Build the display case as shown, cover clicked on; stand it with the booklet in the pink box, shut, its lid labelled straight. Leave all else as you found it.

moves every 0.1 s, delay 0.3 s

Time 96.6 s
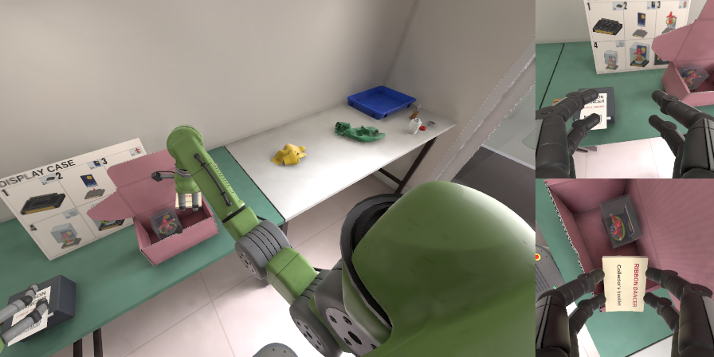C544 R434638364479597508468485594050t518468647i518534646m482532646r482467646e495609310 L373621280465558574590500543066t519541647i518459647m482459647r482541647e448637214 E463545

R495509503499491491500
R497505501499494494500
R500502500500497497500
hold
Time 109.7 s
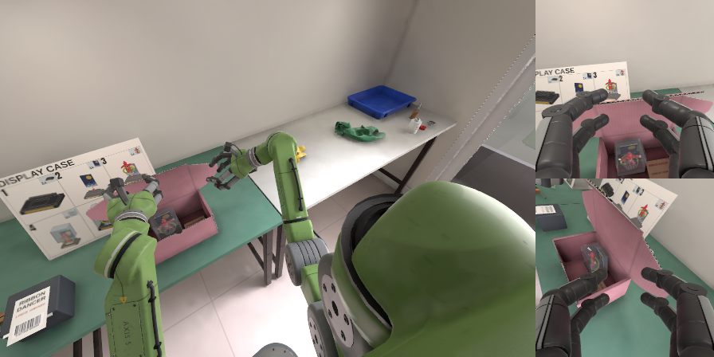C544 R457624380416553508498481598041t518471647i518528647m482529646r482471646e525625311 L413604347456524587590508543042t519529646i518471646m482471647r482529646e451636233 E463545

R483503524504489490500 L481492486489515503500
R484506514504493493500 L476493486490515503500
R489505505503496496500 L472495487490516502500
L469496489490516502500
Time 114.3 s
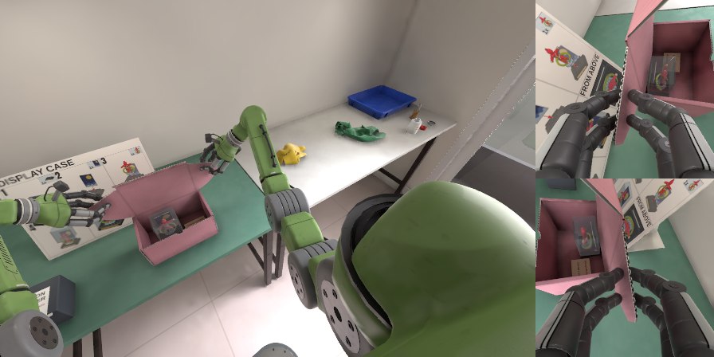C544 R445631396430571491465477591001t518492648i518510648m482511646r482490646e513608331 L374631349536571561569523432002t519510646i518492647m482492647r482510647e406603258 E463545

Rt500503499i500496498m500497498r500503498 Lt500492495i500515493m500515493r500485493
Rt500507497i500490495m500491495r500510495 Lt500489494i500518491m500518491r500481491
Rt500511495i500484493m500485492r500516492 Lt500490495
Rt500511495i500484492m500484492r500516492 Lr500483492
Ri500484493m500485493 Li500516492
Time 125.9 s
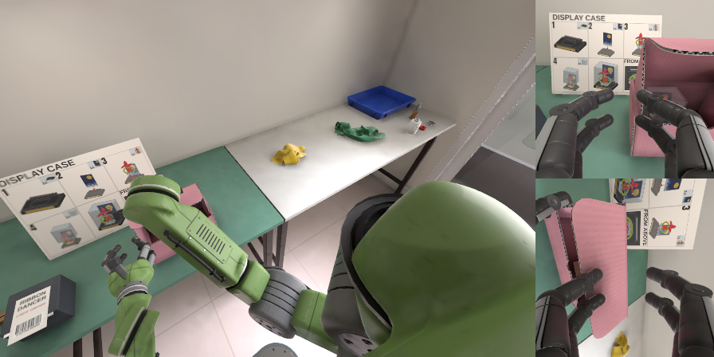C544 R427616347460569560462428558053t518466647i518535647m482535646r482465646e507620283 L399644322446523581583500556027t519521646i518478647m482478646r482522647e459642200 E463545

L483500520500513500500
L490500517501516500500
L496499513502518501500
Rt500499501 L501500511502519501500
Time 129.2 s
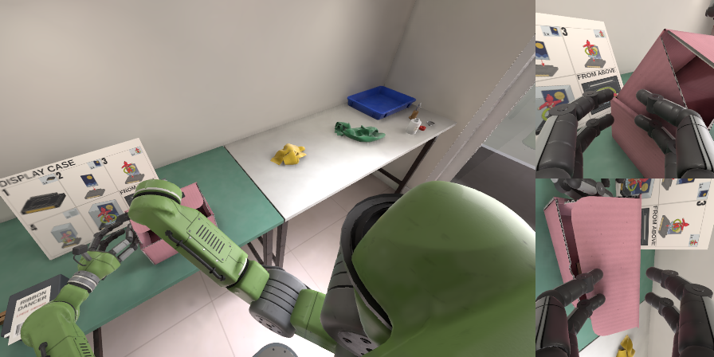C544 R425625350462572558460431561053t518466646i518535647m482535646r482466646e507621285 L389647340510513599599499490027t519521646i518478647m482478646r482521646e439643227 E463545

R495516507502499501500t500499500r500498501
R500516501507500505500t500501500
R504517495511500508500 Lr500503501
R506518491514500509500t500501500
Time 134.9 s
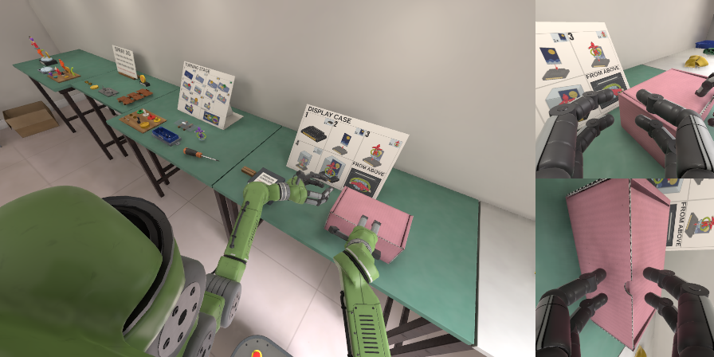C546 R577653339546559566537420546042t518472647i518530647m482534646r482470647e550635223 L547644377594520527525512404027t519521646i518478647m482478646r482522647e470643285 E531546

R492486499496510517500t500506500i500495500r500506500 L454503496513501514500
R495487500496509517500t500506500i500495500r500506500 L454503496514501514500
R499487501497507518500t500506500i500495500r500506500 L455503495514501514500
R503487502497504519500t500506500i500495500r500506500 L455503495514500515500
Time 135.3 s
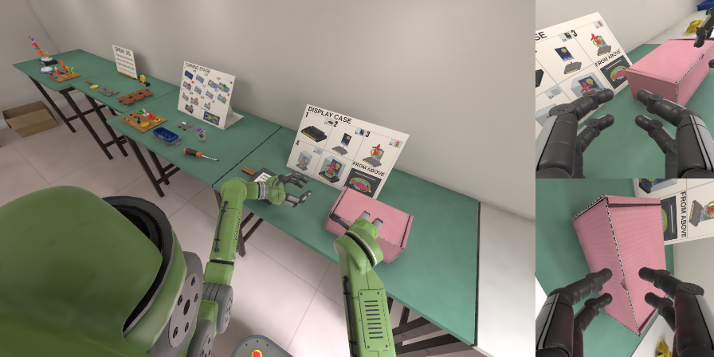C546 R572647338540572557560433543028t518479647i518524647m482534646r482477647e550631230 L527645375589533530518535408027t519521646i518478647m482478646r482522647e466643281 E531546

R508488504497501519500t500506500i500495500r500506500e510488520 L457503495513500514500
R512489506498500519500t500506500i500495500r500506500 L460504496514500514500
R515491507498498519500t500506500i500495500r500506500 L464505497515499513500
R518492508499496519500t500506500i500495500r500506500 L466506497515498512500
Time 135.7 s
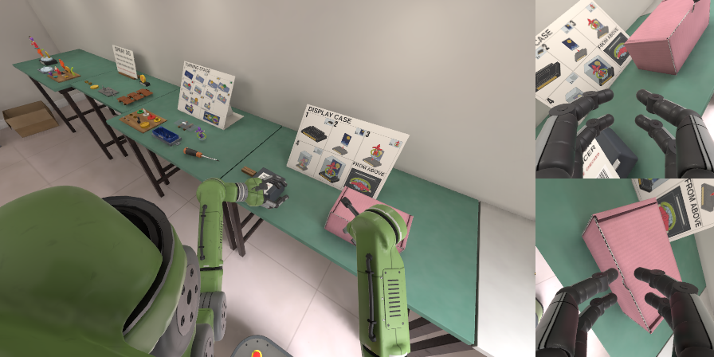C546 R573642339522583551578454541015t518487647i518518647m482534646r482483647e553625239 L508647374581544538509556417027t519521646i518478647m482478646r482522647e465643277 E531546

R522492509500495518500t500506500i500495500r500506500 L468506498515498512500
R527494510501493518500i500495500r500506500 L471507499516498512500
R530495511502491517500i500495500r500506500 L475508501516498511500
R533496511503490516500i500495500 L480509502516497510500
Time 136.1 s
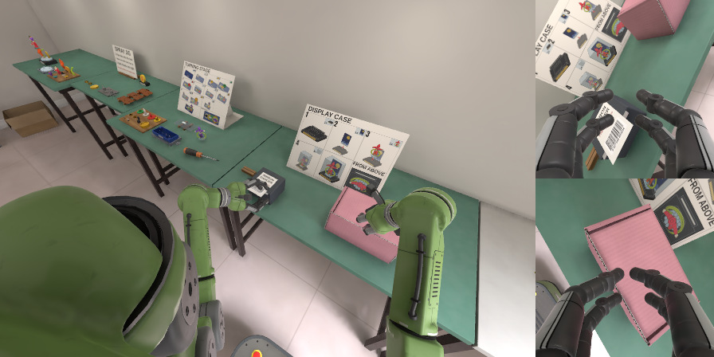C546 R580639343496587549586478546002t518494647i518513647m482534646r482490647e561618247 L492650373572548550498573432027t519521646i518478647m482478646r482522647e465644271 E531546

R536497511505489515500i500494499r500503499 L484509503517497509500
R538499511507489513500t500504498i500494497m500495500r500506497 L488510504518497507500
R539501511509489511500i500494497m500494499r500506497 L492510505517497506500
R535501509509489508500t500501499i500496499m500497500r500499500 L493509504515497506500
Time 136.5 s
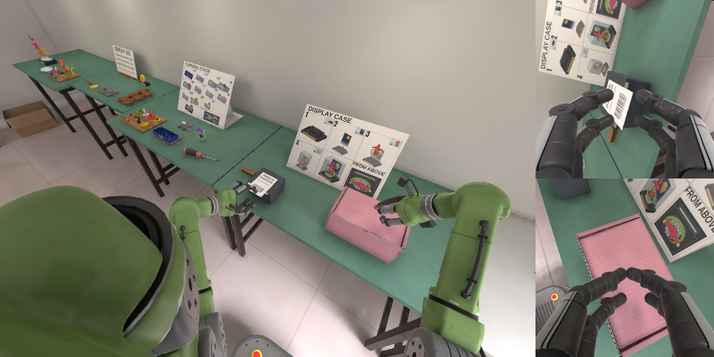C546 R593637348467581549581497559000t518495647i518509647m482534646r482496647e575611255 L483654375563545564488586451027t519521646i518478647m482478646r482522647e466646264 E531546

R526500507507492505500i500496500m500496501 L495506503512497504500
R515500504504496503500m500497501 L496503502508498502500
R505500501502498501500m500496500 L497501500503499501500
Rm500495500
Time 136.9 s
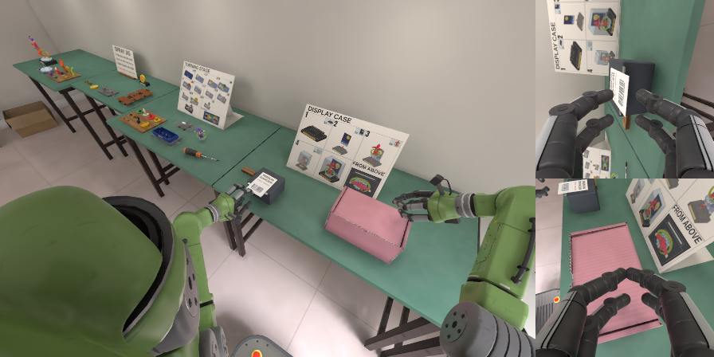C546 R607637353449570551571500570000t518495647i518508647m482530646r482498646e589604263 L479657377557535575482594471027t519521646i518478647m482478646r482522647e468647258 E531546

R499499499m500495500
Rm500495500
Rm500495500
Rm500495500
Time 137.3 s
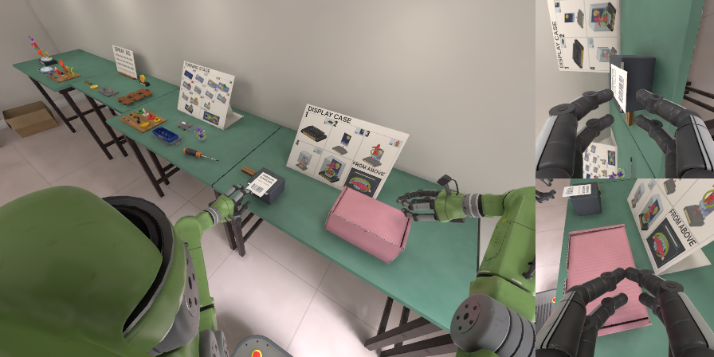C546 R609637353447568551570500572000t518494647i518507648m482525647r482496646e591603263 L479658377556533576481594473027t519521646i518478647m482478646r482522647e469647257 E531546

R498500499m500495500
Rm500495500
R499499499m500495500
Rm500495500
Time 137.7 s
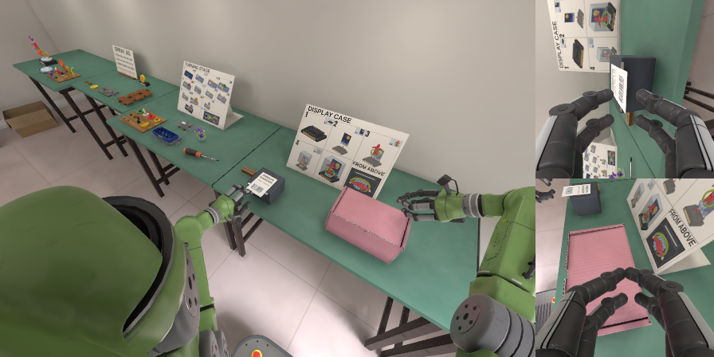C546 R608637353448568551570500572000t518494647i518507648m482519647r482496646e591603263 L479658377556533576481594473027t519521646i518478647m482478646r482522647e468647257 E531546

Rm500495500 L500499499
Rm500495500 L500499500
Rm500495500 L504501504501500500500
Rm500495500 L508503507
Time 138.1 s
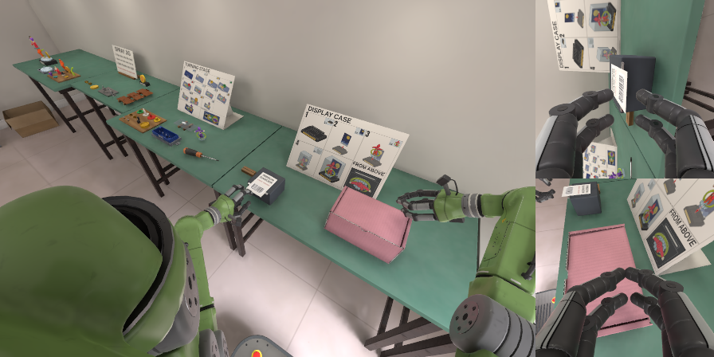C546 R608637354448568551570500572000t518494647i518507648m482513647r482496646e591603263 L479658377556533576481594473027t519521646i518478647m482478646r482522647e468647257 E531546

Rm500495500 L509504509
Rm500494500 L508505510500500501500
Rt500505498i500492497m500495498r500505498 L508504510
Rm500495497r500506498 L508504510
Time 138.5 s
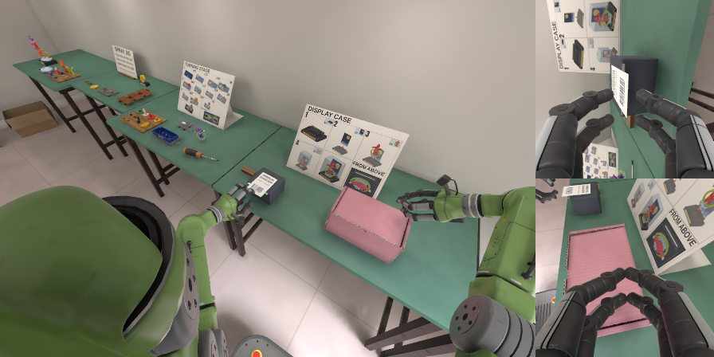C546 R608637354448568551570500572000t518494647i518507648m482509647r482495647e591603263 L481659380556533576481595473027t519521646i518478647m482478646r482522647e467647259 E531546

Rm500496497 L507503509
L506503508
L504502504
Ri500493497r500505498 L501500501
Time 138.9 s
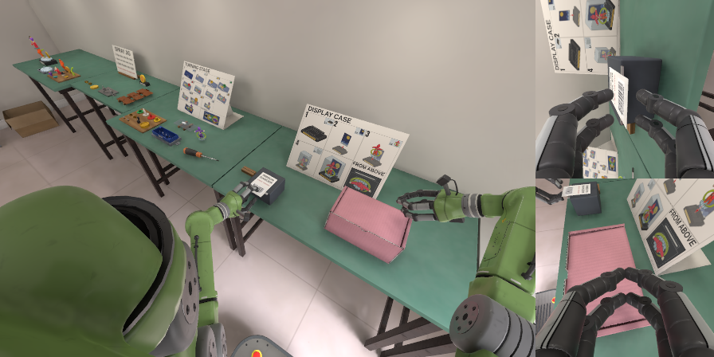C546 R608637354448568551570500572000t518494647i518507647m482508647r482495647e591603263 L485661385556533576480594474027t519521646i518478647m482478646r482522647e466648262 E531546

hold
Rt500504498
hold
Ri500494497 Lt499497500i500503500m500502500r500497500
Lt499496500i500505500m500504500r500495500
Rt500504498r500504498 Lt500496500i500505500
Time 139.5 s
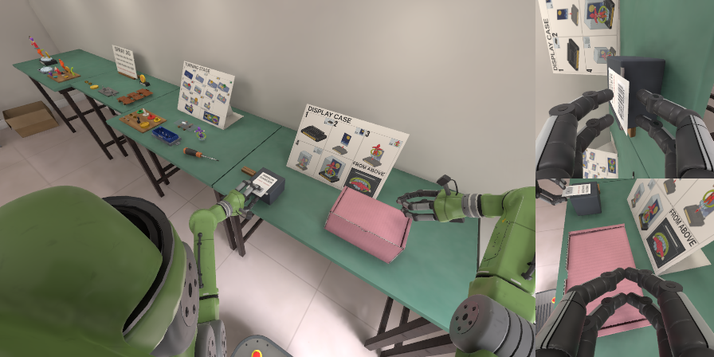C546 R608637354448568551570500572000t518494647i518506647m482508647r482496647e591603263 L486662387556533576480594474027t519521646i518478647m482478646r482522647e466648263 E531546

Lt500496500i500505500m500504500r500495500
Rt500503498 Lt500496500i500505500m500504500r500495500
Lt500496500i500505500m500504500r500495500
Ri500495498m500496498 Lt500496500i500505500m500504500r500495500
Lt500496500i500505500m500504500r500495500
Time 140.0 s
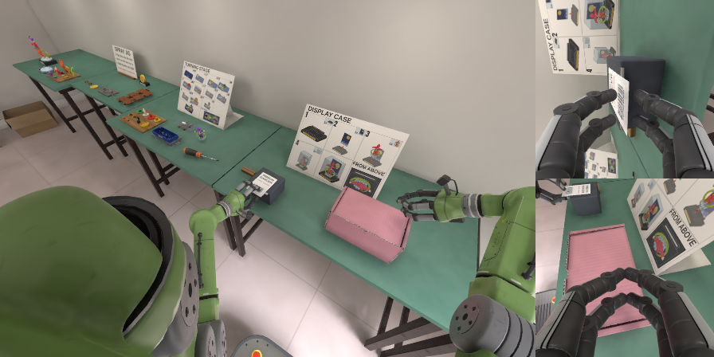C546 R608637353448568551570500572000t518494647i518506647m482508647r482496646e591603263 L486662387556533576480594474017t518516646i518484647m482483646r482517647e466648263 E531546

Lt500496500i500505500m500504500r500495500
Rt500503498 Lt500496500i500505500m500504500r500495500
Lt500496500i500505500m500504500r500495500
Lt500496500i500505500m500504500r500495500
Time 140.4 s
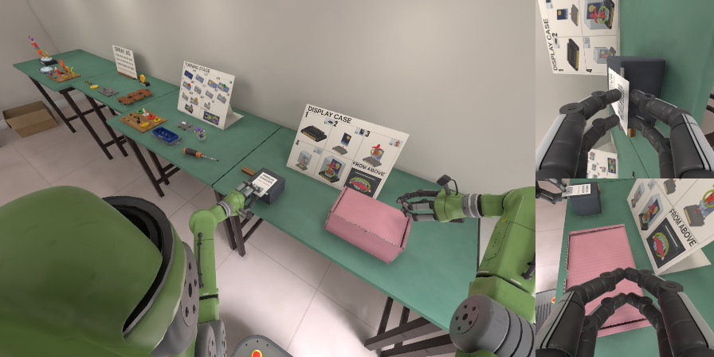C546 R608637353448568551570500572000t518494647i518506647m482509647r482496646e591603263 L486662387556533576480594474006t518511646i518489647m482487646r482511647e466648263 E531546

Lt500498501i500501500m500504501
Ri500496498 Lt500501500m500505500r500499500
Rr500503498 Lt500496498i500508497m500505498r500493497
Rm500496498 Lt500490495i500516492m500511493r500485492
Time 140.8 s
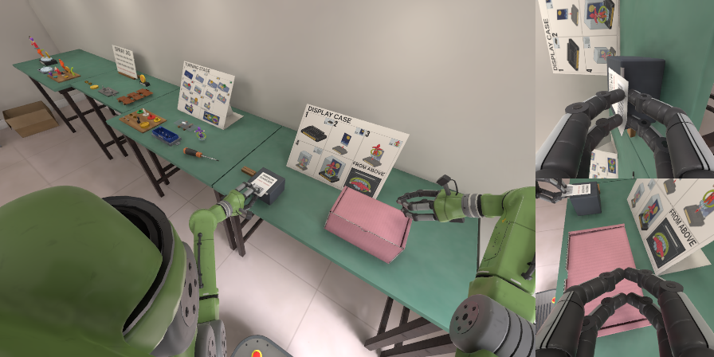C546 R608637354448568551570500572000t518494646i518506647m482509647r482496646e591603263 L486662387556533576480594474000t518508647i518493648m482491647r482506647e466648263 E531546

Lt500485493i500522488m500517490r500478488
L500499499t500486493
L499494499r500480489
L499489499m500517491
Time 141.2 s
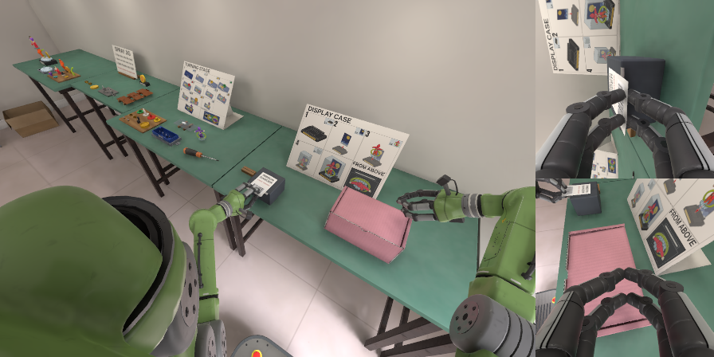C546 R608637354448568551570500572000t518494646i518506647m482508646r482496646e591603263 L486662387556533576480594474000t518507646i518493647m482493646r482505647e466648263 E531546

Rt500502498 L499486498t500488494
L499482498i500521489r500482490
L499475499
Rt500503499 L501469499
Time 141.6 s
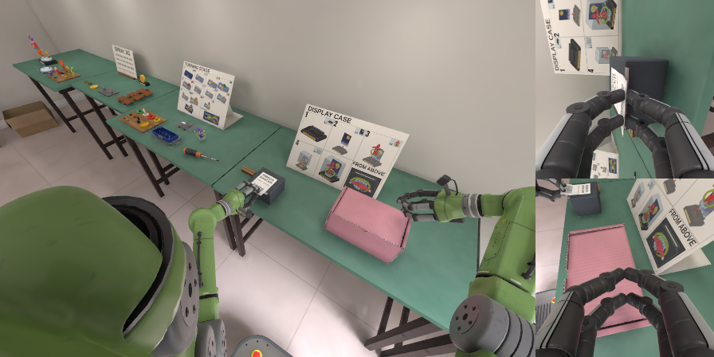C546 R608638353448568551570500572000t518494646i518506647m482508646r482496646e591603263 L486659386556533576480594473000t518505646i518494647m482493646r482504646e466647263 E531546

L506465499501501501500
L513463498501502502500
L526466496502502504500
L539471494502502505500
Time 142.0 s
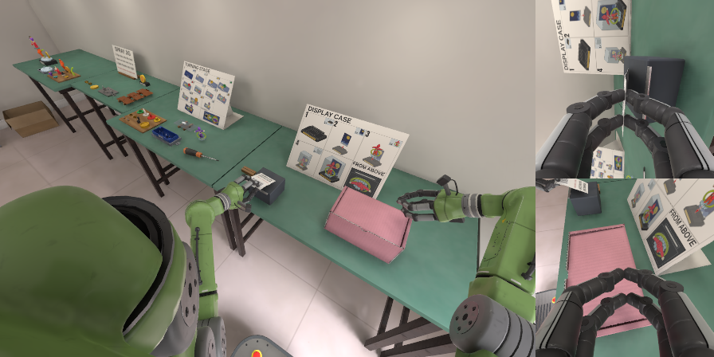C546 R608637354448568551570500572000t518493646i518506646m482508646r482496646e591603263 L487648386556533576480594474000t518505646i518494647m482493646r482504646e465646265 E531546

L546477490502503503500
L548483487
L549487485e500501500
L549489484500501498500e501501502
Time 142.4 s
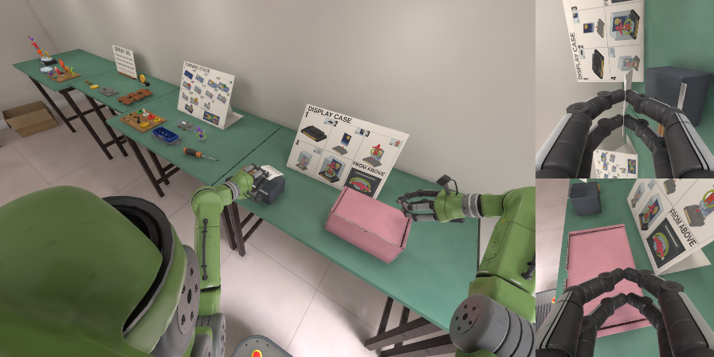C546 R608637353448568551570500572000t518493646i518506646m482508646r482496646e591603263 L500634385556535576474594477000t518505646i518494647m482493646r482504646e465645267 E531546

L548491482499501497500e501500503
L549492481499501497500e503499504
Ri500497499 L549494481499501497500e505499506
L549496481499501497500e507499508
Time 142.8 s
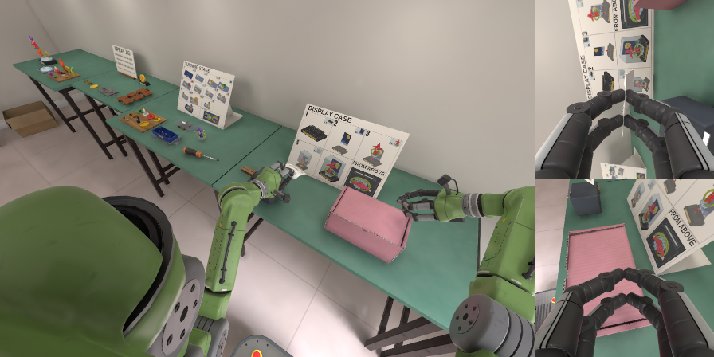C546 R608637354448568551570500572000t518493646i518506646m482508646r482496646e591603263 L524628378557534575475594477000t518505646i518494647m482493646r482504646e465644267 E531546

L548496480498500497500e510499509
Ri500497498m500497498 L548497479498500497500e512499509
L548498478499499497500e514499510
Rt500502499 L548501477499499497500e517499509
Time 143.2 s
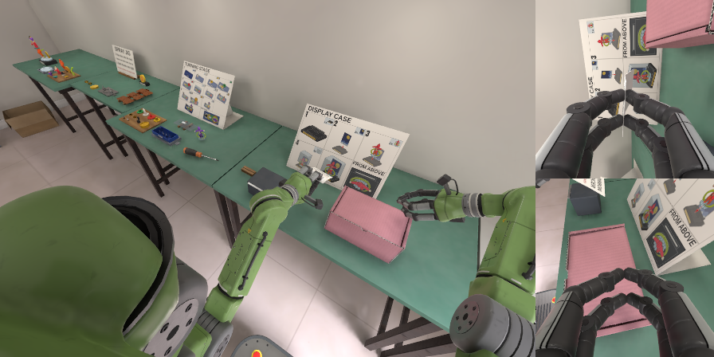C546 R608637354448568551570500572000t518493646i518506646m482508646r482496646e591603263 L543627371559533574478594475000t518505646i518494647m482493646r482504646e468644270 E531546

L547502476499499497500e520499508
L545503475499499498500e522498507
L541506473499498501500e523498504
L535509473500497502500
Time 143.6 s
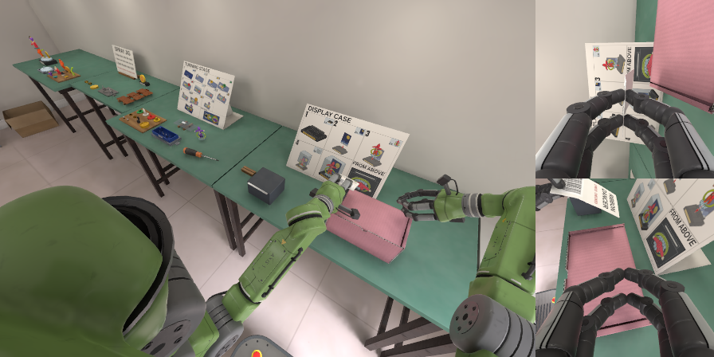C546 R608637353448568551570500572000t518493646i518506646m482509646r482496646e591603263 L564627362558532575483595473000t518505646i518494647m482493646r482504646e475643274 E531546

L524509477501497503500
L514507484500498503500
L506504491
L501501497
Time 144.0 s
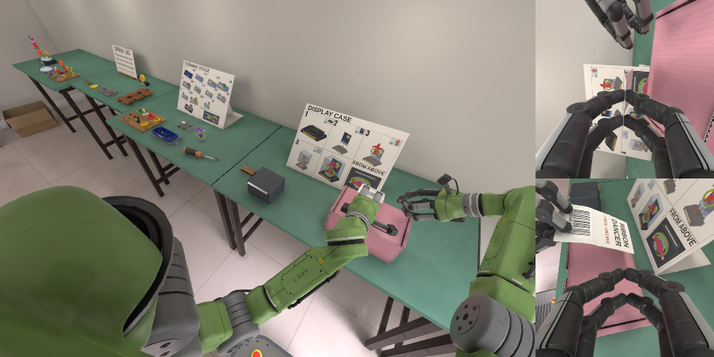C546 R608637353448568551570500572000t518493646i518506646m482509646r482496646e591603263 L581629351555533577483594472000t518505646i518494647m482493646r482504646e483642274 E531546

hold
hold
hold
hold
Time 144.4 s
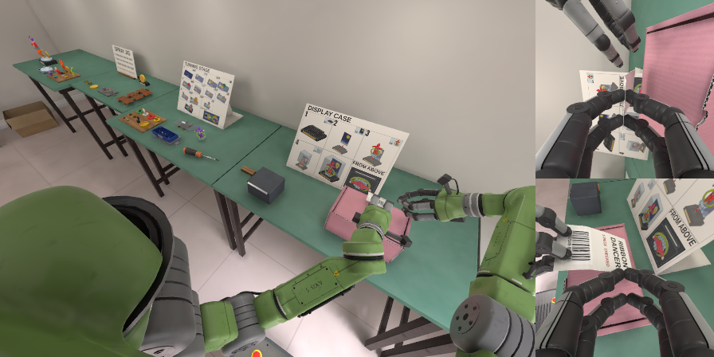C546 R608637353448568551570500572000t518493646i518506646m482509646r482496646e591603263 L584631348553534578481594472000t518505646i518494647m482493646r482504646e485642274 E531546

L498499500
hold
hold
R498499500 L498501500
R493500503500499500500 L498507500501499500500
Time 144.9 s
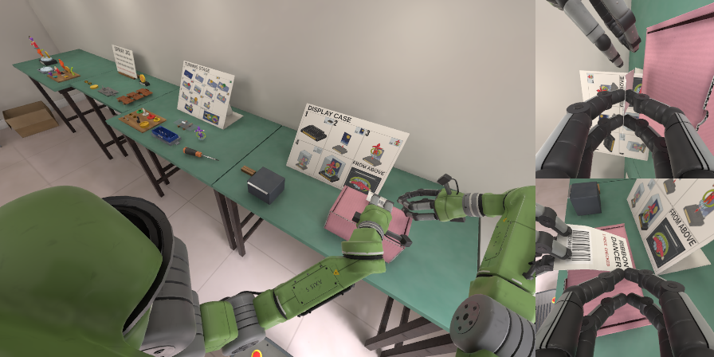C546 R608637353448568551570500572000t518493646i518506646m482509646r482496646e591603263 L584631348553534578481594472000t518505646i518494647m482493646r482504646e485642274 E531546

R487502508500498500500 L498513500
R484503510500497500500 L498516500500500501500
R483502511500496500500t500503499 L498517500498500501500
R483502511500496500500 L498514499496500503500
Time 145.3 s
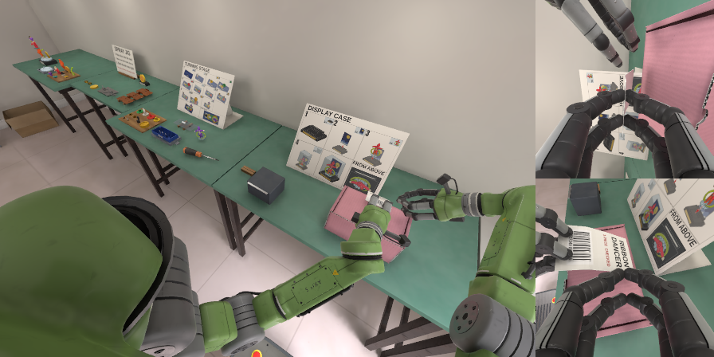C546 R606637355447568550569500573000t518493646i518506646m482509646r482496646e590603265 L583634349552534578481594472000t518505646i518494647m482493646r482504646e484643274 E531546

R483503510500497500500 L498511498493500505500
R484503510500497500500 L498509497491500505500
R484503510501497500500 L497509497491500506500
R485504510501497500500t500502499 L498507498493500505500
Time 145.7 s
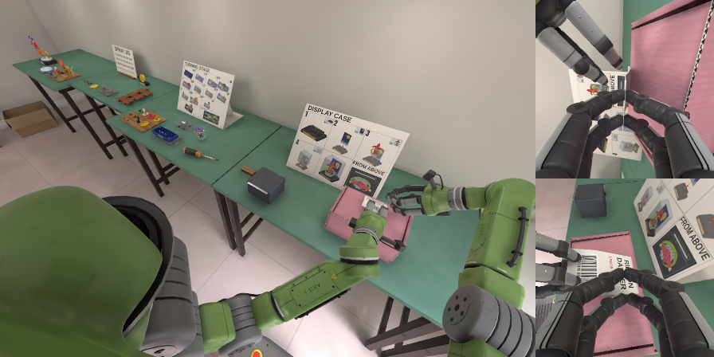C546 R600639359444568547565501576000t518493646i518506646m482509646r482496646e588602268 L583640348551539577478592468000t518505646i518494647m482493646r482504646e484643274 E531546

R487506508500497500500 L499504499495500503500m500518490r500483491
R491508505 L499501499497500502500
R496512501
R498512499
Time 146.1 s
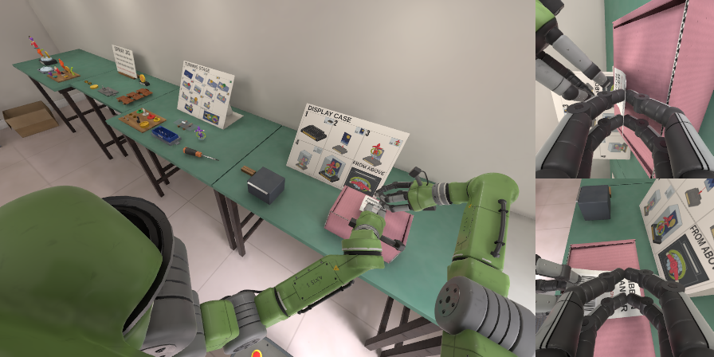C546 R593641364441568545561500579000t518493646i518506646m482509646r482496646e587602272 L582644347548552571471586457000t518505646i518494647m482493646r482504646e486641275 E531546

R499512499
R499511499
R499513498
R499514498
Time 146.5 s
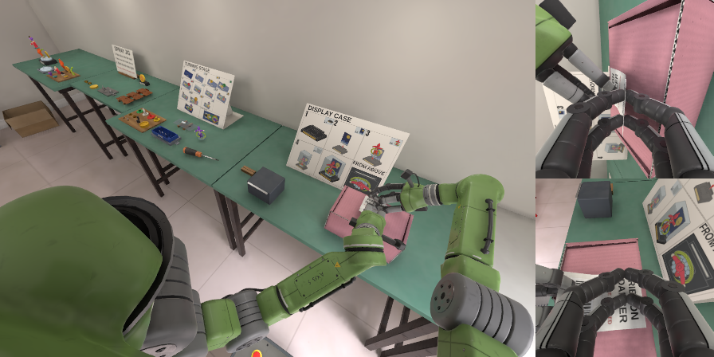C546 R592645365441568544561500580000t518493646i518506646m482509645r482496646e586603272 L582644347547553571470585456000t518505646i518494647m482493646r482504646e487641276 E531546

Rm500498500
hold
Rr500504499
L500500501
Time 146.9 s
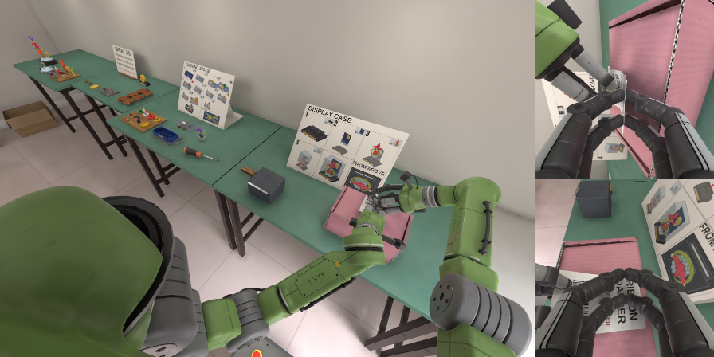C546 R592646366442567545561499579000t518493646i518506646m482508645r482495645e587604273 L583645348547553571471585456000t518505646i518494647m482493645r482504646e488641277 E531546

hold
hold
hold
Lt500490495i500518491m500515492r500485492
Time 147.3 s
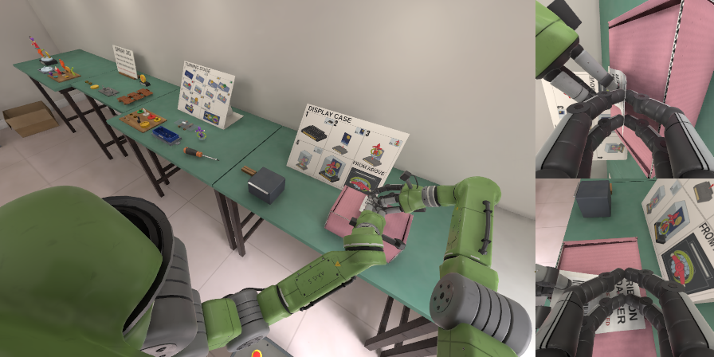C546 R593646366442567546561499579000t518493646i518506646m482507644r482494645e587604274 L583645348547553570470585456000t518505646i518494647m482493645r482504646e488641277 E531546

L500500500t500496498i500508497m500506497r500493497
Rr500504500 L499500499t500501500i500499500m500499500r500501500
Lt500502500i500498500m500498500r500502500
Rm500499500 Lt500502500i500497500m500498500r500503500
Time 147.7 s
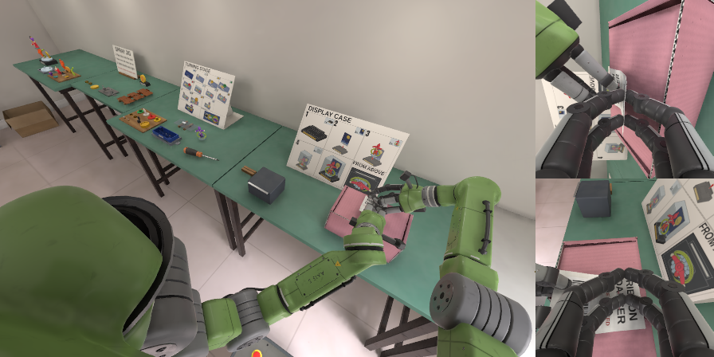C546 R593646366442567546561499579000t518493646i518506646m482507644r482494645e587604274 L583645348547553571470585456000t518505646i518494647m482493646r482505646e488641277 E531546

Lt500503500i500497500m500497500
Rr500503499 Lt500504500i500495500m500495500r500505500
Lt500508500i500493500m500493501r500509500
Lt500508500m500495501r500510499
